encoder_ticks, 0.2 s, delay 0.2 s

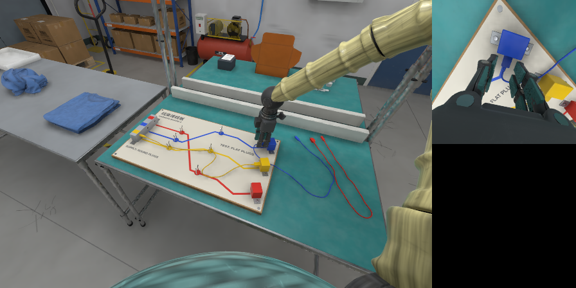R joints 132 34 18 108 -62 -40 -43, 715 -324 50, 4 0 -100, -99 13 -4, 36. Torso joints 627. Camera 131 -14 660, 69 -11 -71, -16 -99 0
3550,2436,2248,3279,1339,1588,1559,36,627

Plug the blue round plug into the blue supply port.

3621,2413,2183,3291,1389,1618,1835,36,628
